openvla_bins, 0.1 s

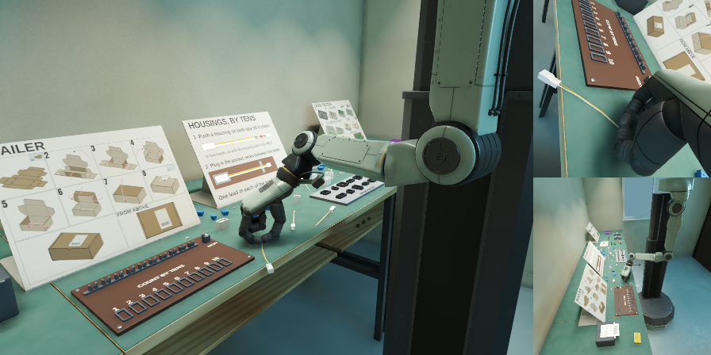R -12 162 852, 0 97 26, -98 5 -18, 0, tips 22 50 128, 25 64 130, 8 52 79, -14 50 70. Base. Camera 1157, -2 -96 -26

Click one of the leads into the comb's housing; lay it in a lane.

128 123 126 128 128 128 1 128 128 128 128 128 128 128 129 127 128 129 127 128 128 128
